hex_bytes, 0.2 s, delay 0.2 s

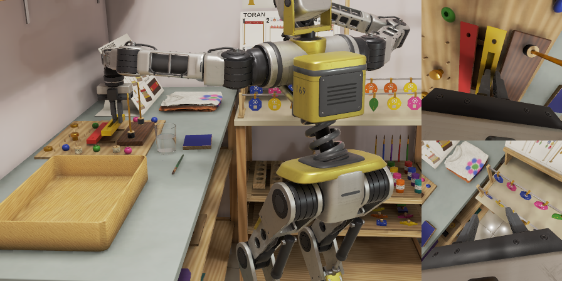R 256 357 2085, -40 81 43, 74 0 68, 60. L -336 526 1897, 0 100 0, 100 0 -8, 8. Base. Camera 591, -1 31 95, 100 4 0

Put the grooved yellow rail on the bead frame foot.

80080080080080080074A7F98A45C980580981FFF2800800800
